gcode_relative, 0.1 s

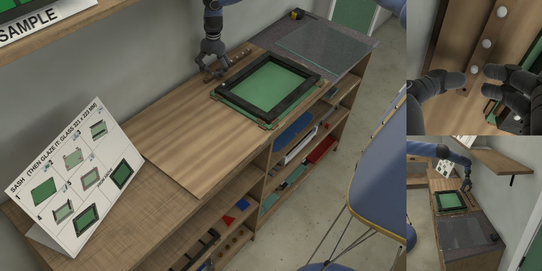R 888 -375 48, 0 0 -100, -98 -18 0, 21, tips 0 -23 159, 15 21 160, -15 21 160. Base. Camera 162 823 1124, 37 -58 -73, -84 -54 0

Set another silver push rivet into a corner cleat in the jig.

G91 G1 X0.2 Y0.2 Z-3.4
